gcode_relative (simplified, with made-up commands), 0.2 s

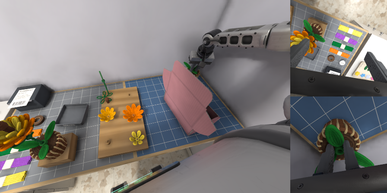R 494 -509 879, 20 -11 -97, 47 88 0, 19. L 266 360 1156, 0 0 -100, 0 100 0, 110. Base. Head -22 52. Camera 110 -29 1299, 57 -24 -78, -38 -92 0

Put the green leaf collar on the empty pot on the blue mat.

T1 G91 G1 X0.0 Y0.0 Z0.0 A0.0 B0.0 C0.0 S34.5
